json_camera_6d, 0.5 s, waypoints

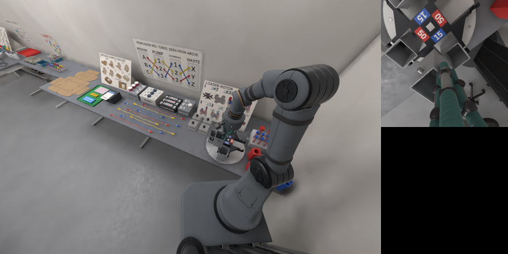R 207 64 754, -1 61 79, 92 31 -23, 8. Base. Camera 1634, 0 -61 -79
{"arm": {"position": [0.207, 0.064, 0.754], "rotation": [0.386, -0.728, 0.567, 0.923, 0.308, -0.233], "gripper": 0.008}, "base": [0.000, 0.000, 0.000]}

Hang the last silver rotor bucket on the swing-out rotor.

{"arm": {"position": [0.369, 0.068, 0.752], "rotation": [0.433, -0.715, 0.550, 0.902, 0.342, -0.265], "gripper": 0.000}, "base": [0.000, 0.000, 0.000]}
